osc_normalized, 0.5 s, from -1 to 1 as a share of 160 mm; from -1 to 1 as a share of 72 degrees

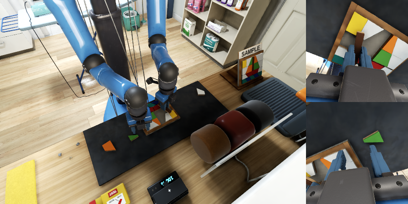R 538 -109 841, 0 1 -100, -24 -97 0, 53. L 486 49 844, -1 0 -100, 31 -95 -1, 13. Base. Camera 836 -210 1449, -53 29 -80, 48 88 0

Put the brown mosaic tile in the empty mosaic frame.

[0.009, -0.225, -0.049, 0.004, 0.000, 0.253, -0.13, 0.110, -0.264, -0.028, 0.002, 0.000, -0.218, 0.80, 0.000, 0.000, 0.000]
